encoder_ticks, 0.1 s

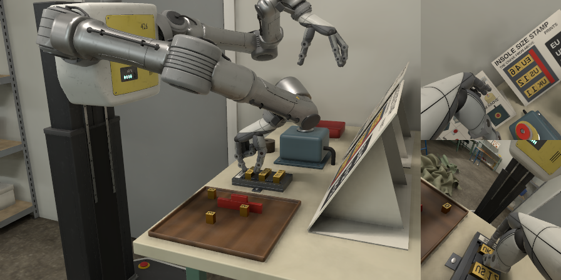R joints 79 23 -95 72 -58 84 56, 476 17 41, 0 0 -100, -100 1 0, 8, tips 16 33 134, 17 67 136, 7 48 67, -11 46 60. L joints 48 64 -26 131 59 -99 61, 592 284 304, 0 0 -100, -100 0 0, 104, tips 9 10 133, 25 -112 135, 6 -113 135, -11 -113 131. Torso joints 696. Base. Camera 902 -974 435, -46 84 -28, 88 47 -4
2950,2312,970,2871,1387,3000,2691,8,16,33,134,17,67,136,7,48,67,-11,46,60,2600,2777,1755,3542,2720,923,2744,104,9,10,133,25,-112,135,6,-113,135,-11,-113,131,696,0,0,2048

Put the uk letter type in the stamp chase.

2962,2321,977,2886,1392,3010,2696,12,16,31,134,16,69,136,7,48,68,-11,46,61,2600,2776,1755,3543,2720,923,2744,104,9,10,133,25,-112,135,6,-113,135,-11,-113,131,696,0,0,2048
